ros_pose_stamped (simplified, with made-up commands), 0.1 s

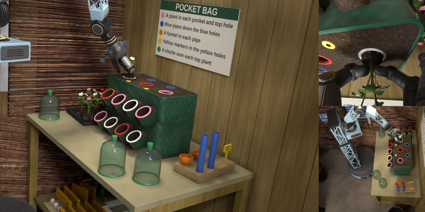R 622 -331 313, 51 -34 -79, 55 83 0, 8, tips 0 -17 158, 30 108 169, 0 14 160, -30 109 169. Camera -953 -1412 682, 84 47 -27, 52 -85 11
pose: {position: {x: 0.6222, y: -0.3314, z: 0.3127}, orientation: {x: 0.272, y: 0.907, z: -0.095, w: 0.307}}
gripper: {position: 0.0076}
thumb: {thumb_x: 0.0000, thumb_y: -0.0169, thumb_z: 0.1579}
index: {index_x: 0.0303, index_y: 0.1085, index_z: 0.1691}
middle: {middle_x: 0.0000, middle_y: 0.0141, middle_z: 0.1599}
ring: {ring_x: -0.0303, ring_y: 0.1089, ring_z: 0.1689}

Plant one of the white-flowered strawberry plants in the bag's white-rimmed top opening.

pose: {position: {x: 0.6226, y: -0.3319, z: 0.2994}, orientation: {x: 0.272, y: 0.907, z: -0.094, w: 0.308}}
gripper: {position: 0.0079}
thumb: {thumb_x: 0.0000, thumb_y: -0.0173, thumb_z: 0.1573}
index: {index_x: 0.0303, index_y: 0.1060, index_z: 0.1711}
middle: {middle_x: 0.0000, middle_y: 0.0146, middle_z: 0.1605}
ring: {ring_x: -0.0303, ring_y: 0.1050, ring_z: 0.1711}
